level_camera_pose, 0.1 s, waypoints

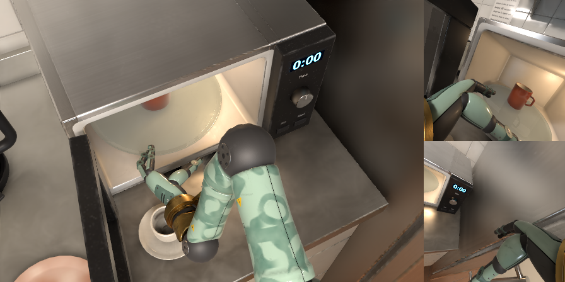R 335 484 294, 0 100 0, 31 0 95, 81, tips 13 -10 103, 18 89 104, 3 90 105. L -71 733 444, 22 33 92, 97 0 -24, 81, tips 13 9 104, 18 -84 106, 3 -88 105. Camera 823, 0 84 55, 100 0 0
R584621324500600500531500595081t500500500i500500500m500500500 L482683361522533592597500476081t500500500i500500500m500500500

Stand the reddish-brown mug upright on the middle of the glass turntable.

L483683361524533592597500475081t500499500i500496499
